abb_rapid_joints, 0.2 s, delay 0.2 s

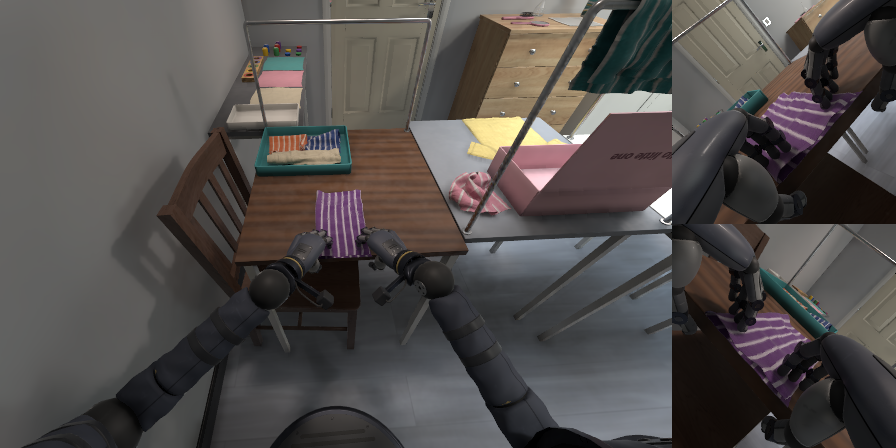R joints 1 19 -17 115 22 -44 -2, 526 -115 780, 41 20 -89, 80 39 46, 48, tips 15 17 124, 21 78 125, 4 80 125, -13 75 122, -27 78 110. L joints 18 22 -47 110 -2 -46 34, 526 1 781, 41 -22 -88, -78 42 -47, 45, tips 15 -18 124, 21 -78 125, 4 -78 125, -13 -75 122, -28 -77 110. Torso joints 637. Base. Head -4 48. Camera 129 -6 1347, 67 -5 -74, -7 -100 0
T_ROB_R: MoveAbsJ [0.7,19.2,-17.4,114.8,21.7,-44.0,-2.3], vmax, fine, tool0;
T_ROB_R: g_MoveTo 47.6;
T_ROB_R: Set_thumb [14.9,16.6,124.3];
T_ROB_R: Set_index [20.9,78.2,125.5];
T_ROB_R: Set_middle [4.0,80.2,125.2];
T_ROB_R: Set_ring [-12.5,75.3,122.0];
T_ROB_R: Set_little [-27.0,77.9,109.6];
T_ROB_L: MoveAbsJ [17.9,22.3,-47.5,109.9,-2.4,-46.1,34.0], vmax, fine, tool0;
T_ROB_L: g_MoveTo 45.3;
T_ROB_L: Set_thumb [15.0,-17.7,124.3];
T_ROB_L: Set_index [21.2,-77.6,125.1];
T_ROB_L: Set_middle [3.9,-78.4,125.3];
T_ROB_L: Set_ring [-12.7,-74.7,121.6];
T_ROB_L: Set_little [-27.8,-76.7,109.6];
Set_torso [637.1];
Set_base [0.0,0.0,0.0];
Set_head [-4.1,48.0];

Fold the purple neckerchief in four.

T_ROB_R: MoveAbsJ [-2.4,19.1,-17.2,115.4,21.3,-37.7,-3.2], vmax, fine, tool0;
T_ROB_R: g_MoveTo 27.1;
T_ROB_R: Set_thumb [14.9,25.2,124.3];
T_ROB_R: Set_index [20.9,67.1,125.5];
T_ROB_R: Set_middle [4.0,66.8,125.2];
T_ROB_R: Set_ring [-12.5,67.4,122.0];
T_ROB_R: Set_little [-27.5,68.4,109.2];
T_ROB_L: MoveAbsJ [14.5,22.2,-47.0,110.6,-8.7,-41.2,36.6], vmax, fine, tool0;
T_ROB_L: g_MoveTo 26.7;
T_ROB_L: Set_thumb [15.1,-27.7,124.3];
T_ROB_L: Set_index [21.2,-68.2,125.1];
T_ROB_L: Set_middle [3.9,-67.6,125.3];
T_ROB_L: Set_ring [-12.7,-67.9,121.6];
T_ROB_L: Set_little [-27.8,-70.4,108.7];
Set_base [0.2,0.0,0.0];
